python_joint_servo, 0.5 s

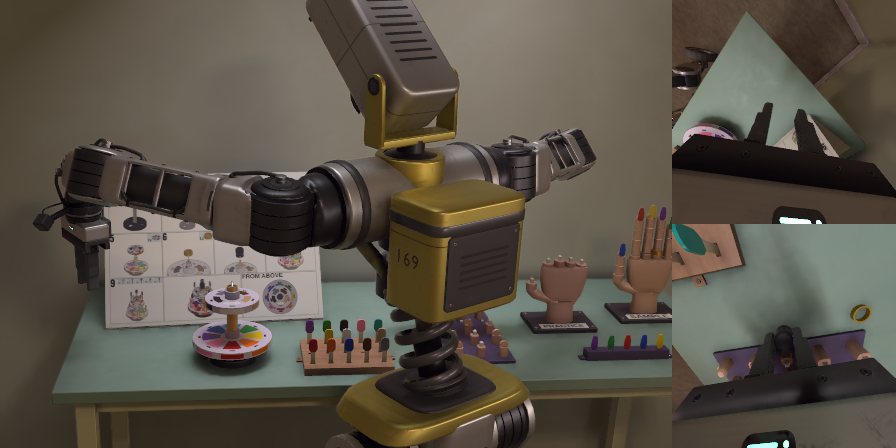R joints 83 73 -120 126 -115 63 -3, 294 -290 37, 0 0 -100, 89 -45 0, 24. L joints 96 34 -114 55 106 -76 110, 580 300 152, 0 0 -100, 100 3 0, 32. Torso joints 433. Base. Camera -931 850 774, 76 -57 -31, -59 -81 3
right.servo_j([1.457, 1.266, -2.098, 2.203, -2.011, 1.091, -0.045])
right.gripper.move(0.024)
left.servo_j([1.670, 0.585, -1.988, 0.960, 1.857, -1.325, 1.922])
left.gripper.move(0.032)
torso.move(0.433)
base.move(0.000, 0.000, 0.000)

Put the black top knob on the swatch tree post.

right.servo_j([1.578, 1.024, -2.002, 2.186, -1.822, 1.222, -0.406])
right.gripper.move(0.018)
left.servo_j([1.671, 0.584, -1.986, 0.956, 1.858, -1.328, 1.919])
